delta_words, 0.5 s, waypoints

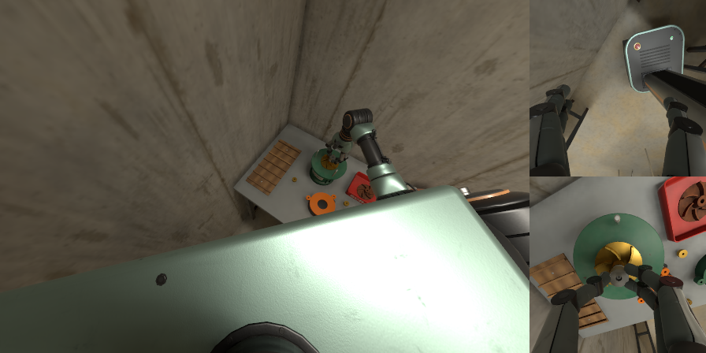R 313 691 435, -1 100 0, 56 0 -83, 17, tips 0 -18 145, 12 17 146, -12 16 146. L -272 813 -107, 0 100 0, 100 0 -4, 126, tips 0 75 146, 12 -74 147, -12 -74 147. Base. Camera 867, 0 90 44, 100 0 0

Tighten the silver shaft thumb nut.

R left 1 near 1 ccw 17 open 7t500496500i500504500m500504500 L right 0t500500500i500500500m500500500 B500500500
